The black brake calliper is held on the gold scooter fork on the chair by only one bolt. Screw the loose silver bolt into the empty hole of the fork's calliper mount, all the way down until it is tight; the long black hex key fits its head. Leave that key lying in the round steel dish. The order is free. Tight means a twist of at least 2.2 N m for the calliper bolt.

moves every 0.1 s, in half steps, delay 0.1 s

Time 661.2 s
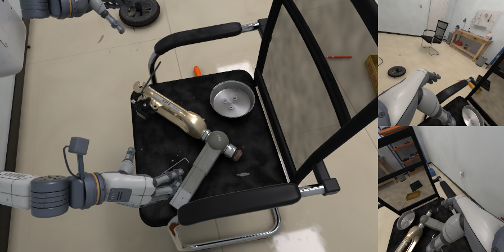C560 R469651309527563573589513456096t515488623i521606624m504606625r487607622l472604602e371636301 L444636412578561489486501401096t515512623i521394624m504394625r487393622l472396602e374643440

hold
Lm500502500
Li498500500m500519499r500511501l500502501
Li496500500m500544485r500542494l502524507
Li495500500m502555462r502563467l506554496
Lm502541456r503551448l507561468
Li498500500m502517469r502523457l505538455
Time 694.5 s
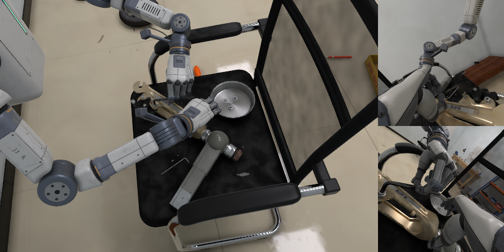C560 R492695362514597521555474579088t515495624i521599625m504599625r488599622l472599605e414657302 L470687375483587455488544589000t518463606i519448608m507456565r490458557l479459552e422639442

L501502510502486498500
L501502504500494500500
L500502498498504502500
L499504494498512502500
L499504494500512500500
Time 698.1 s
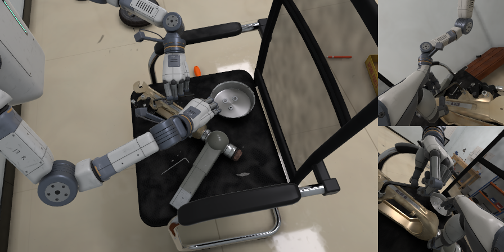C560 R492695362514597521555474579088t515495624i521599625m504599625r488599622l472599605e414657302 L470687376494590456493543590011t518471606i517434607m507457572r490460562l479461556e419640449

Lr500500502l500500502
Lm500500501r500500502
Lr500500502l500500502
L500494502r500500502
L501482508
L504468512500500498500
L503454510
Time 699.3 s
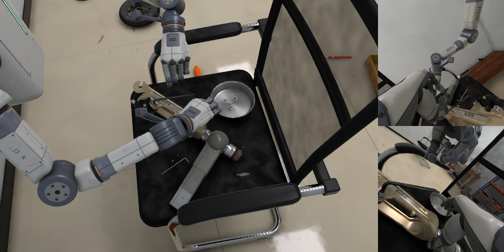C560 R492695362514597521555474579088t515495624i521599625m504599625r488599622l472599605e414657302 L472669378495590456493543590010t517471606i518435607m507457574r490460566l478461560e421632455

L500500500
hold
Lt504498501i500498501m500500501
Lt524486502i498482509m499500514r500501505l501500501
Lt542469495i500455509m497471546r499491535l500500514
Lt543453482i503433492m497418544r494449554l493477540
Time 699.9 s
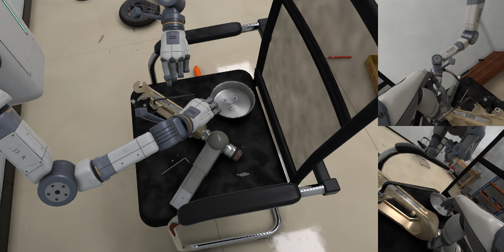C560 R492695362514597521555474579088t515495624i521599625m504599625r488599622l472599605e414657302 L472668378495590456493543590009t532464609i516424614m506457583r490461570l479462561e421632455

Lt522446470i507445482m499399514r493405531l483435537
Lt499454471i509469482m501424485r494412500l479422512
Lt489471480i507489491r498450482l487441486
Lt494490492i503500501m500493495r500487491
Lt497506505i495523519m499522513r500506504l500495495
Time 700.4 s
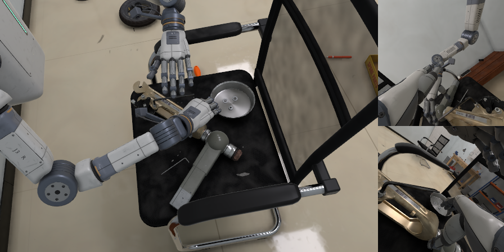C560 R492695362514597521555474579088t515495624i521599625m504599625r488599622l472599605e414657302 L472668378495590456493543590028t560397573i526358599m504352607r483362605l459381589e421632455

Lt494522513i491555529m499569515r502546516l501516510
Lt483535514i492580522m501596481r505586495l510559512
Lt470543503i498571506m503575454r507583458l517577483
Lt471537495i501541497m502534455r506548451l514558460
Lt480524495i501515497l510522462
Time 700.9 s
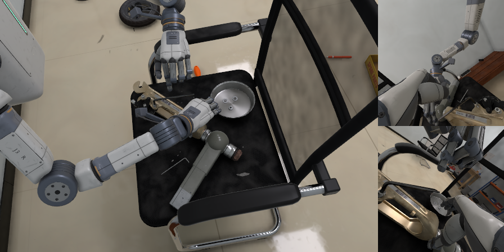C560 R492695362514597521555474579088t515495624i521599625m504599625r488599622l472599605e414657302 L472668378495590456493543590000t537438586i517444627m505454587r489457587l471453589e421632455

Lt492510497i500504499m500501494
Lm500500498r500500495l501500495
R501506496 L498500502502494502500t498502499r500499495
R505518491 L496502503504480501500t498502499
R507526491 L495502505504468501500
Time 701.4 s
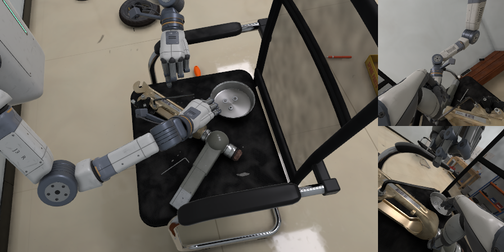C560 R492697361514597521555474579088t515495624i521599625m504599625r488599622l472599605e414657302 L472669378498590458487542590000t523455582i517451625m506456575r490460566l477461560e419632457

R505526493 L492502503505464503500t499500499
R503524495500502498500 L492502503506464503500t499500499
R500524498 L492500503506466503500
R500522500500500500500 L492500503506466503500e496456529
R500522500 L490502501505468503500e499462520
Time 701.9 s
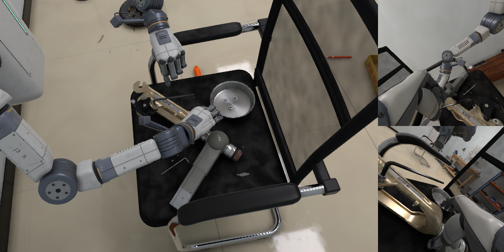C560 R493703360515597521556474579088t515495624i521599625m504599625r488599622l472599605e414658303 L470669380508593463459536584000t521456580i518452625m506456575r490460566l477461560e415628465

R500516500 L488502502505470503500e494486513
L490502501505468503500e487514506
L492502501505464503500e484532500
R500500500 L495502505505462503500
L497502505506464503500
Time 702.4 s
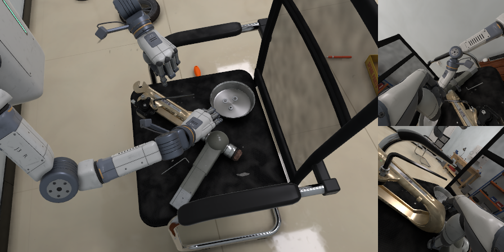C560 R493706360515597521556474579088t515495624i521599625m504599625r488599622l472599605e414659304 L467670380516595472434531569000t521456580i518452625m506456575r490460566l477461560e412626469

L494502503506464503500
L494502503506464503500
L494502503506466503500
L494504501506466503500
L494508503506466503500
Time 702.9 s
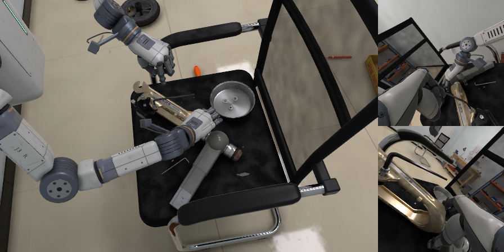C560 R493706360515597521556474579088t515495624i521599625m504599625r488599622l472599605e414659304 L466670382521596484414526545000t521456580i518452625m506456575r490460566l477461560e411636464

L495516505505468503500
L492526503505474503500
L494534503504484501500
L495542505502492500500e489514495
L497544506
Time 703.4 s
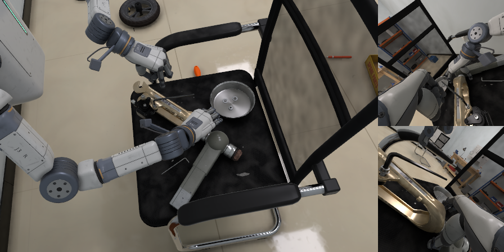C560 R493706360515597521556474579088t515495624i521599625m504599625r488599622l472599605e414659304 L465676383522597493406523524000t521456580i518452625m506456575r490460566l477461560e411643457

L497540506
L504532485
L517520447
L509512422
L474506419
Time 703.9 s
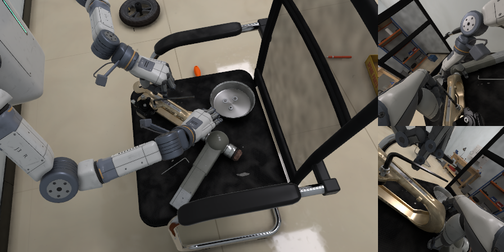C560 R493706360515597521556474579088t515495624i521599625m504599625r488599622l472599605e414659304 L466685376522597493406523524000t521456580i518453624m506456575r490460566l477461560e410647452

L441502442e502522455
L418496477e484518490
L422492523e472512528
L442492561e464496562
L481492581
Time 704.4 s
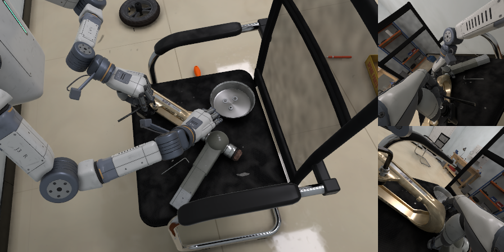C560 R493706360515597521556474579088t515495624i521599625m504599625r488599622l472599605e414659304 L449684373523597493406524524000t521456580i517452625m506456575r490460566l477461560e407652449

L524494583
L559498560
L582504523
L580508479e544490468
L556510440e550504436
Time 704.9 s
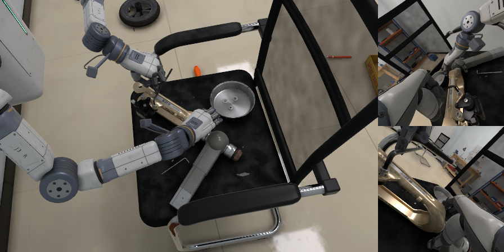C560 R493706360515597521556474579088t515495624i521599625m504599625r488599622l472599605e414659304 L461684384522597493406523524000t521456580i518453624m506456575r490460566l477461560e405646459

L521508418500500500500e538516424
L476506418e518524429
L441502440e497526452
L418496475e480524485
L420494519e469514525
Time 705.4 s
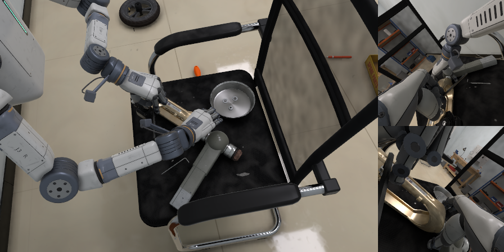C560 R493706360515597521555474579088t515495624i521599625m504599625r488599622l472599605e414659304 L458686367522597493406523524000t521456580i517452625m506456575r490460566l477461560e413650443

L442492559
L481492579
L522496584
L557498561
L580504523e525472509
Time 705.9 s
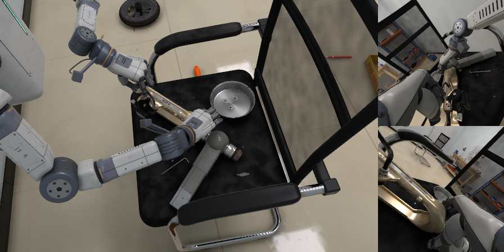C560 R493706360515597521556474579088t515495624i521599625m504599625r488599622l472599605e414659304 L452684383522597493406523524000t521456580i518452625m506456575r490460566l477461560e404648458

L574504498e535482487
L538500495i499499500
hold
hold
Rt500505500i500494500m500495500r500496500l500498501 L515506462i500498501
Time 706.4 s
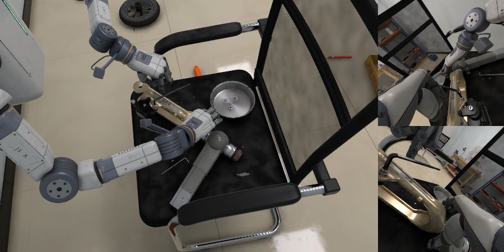C560 R493706360515597521556474579088t515495624i521599625m504599625r488599622l472599605e414659304 L464684384522597493406523524000t521456580i517454624m506456575r490460566l477461560e409644458

Rr500495500 L524510426i500498501
Rt500505500i500494500m500495500r500495500l501498501 L494508414i500498501
Rt500505500i500494500m500495500r500495500l501497501 L455504428e510522440
Rt500505500i500494500m500495500r500495500l500497501 L426500460e492520473
Rt500505500i500494500m500495500r500495500 L415494500
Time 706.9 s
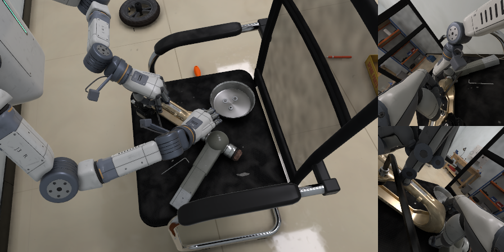C560 R493706360515597521555474579072t515503624i521589625m504592625r488592622l473595607e414659304 L460686367522597493406523524000t521456580i518452625m506456575r490460566l477461560e413649444

Rt500504500i500494500m500495500r500495500l500493502 L431492544
Rt500504500i500494500m500495500r500495500l500489502 L462492572
Rt500504500i500494500m500495500r500495500 L504494584e475468580
Rt500504500i500495500m500495500r500495500l500493500 L543496573
Rt500504500i500495500m500495500r500495500l500495500 L572502540
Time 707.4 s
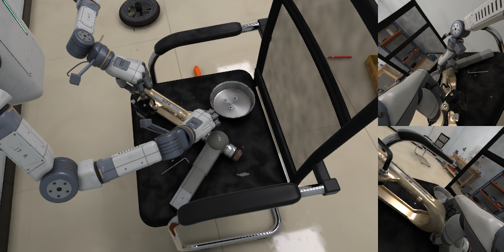C560 R493706360515597521556474579058t515509624i521580625m504584625r488584622l472583609e414659304 L450684382522597493406523524000t521456580i518452625m506456575r490460566l477461560e406648456

Rt500504500i500495500m500495500r500495500l500494500 L585506502
Rt500504500i500495500m500495500r500495500l500494500 L571508458i499499500
Rt500504500i500496500m500495500r500495500l500494500 L540508428e544510427
Rt500504500i500499500m500495500r500495500l500494500 L496506418i499500500e530516427
Rt500505500i500501500m500495500r500495500l500494500 L457504425i500501500e509524438
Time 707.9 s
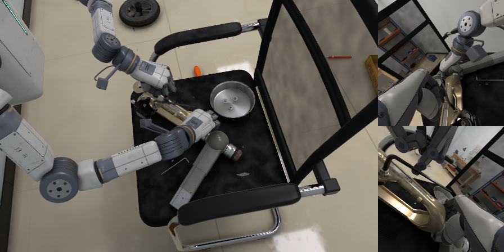C560 R493706360515597521556474579045t515515624i521574625m504576625r488576622l472574609e414659304 L466686374522597493406523524000t521456580i517452624m506456575r490460566l477461560e413646451

Rt500505500m500495500r500495500l500495500 L428500460e490526471
Rt500499500m500495500r500495500l500495500 L417496498i500501500e477522505
Rt500499500m500495500r500495500l500495500 L431492542e468508543
Rm500495500r500495500l501495500 L458490573i500499500e464488572
Rt501512498i500495499m500498499r500499500l501503500 L502494583e471470579
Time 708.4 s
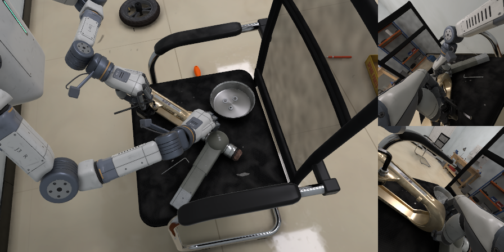C560 R493706360515597521556474579042t515516625i521575625m504569626r488568622l472566609e414659304 L449685373522597493406523524000t521456580i517453624m506456575r490460566l477461560e410651448

Rt501523496i500490499m500496498 L541498573e485462565
Rt501519497i500492499 L573502542i500498501e508468529
Rt501518497i500492499m500494498 L585504502e531482490
Rt502520496i500490498 L571508460e544500451
Rt502522495i500489498m500493498 L543510429e542512427
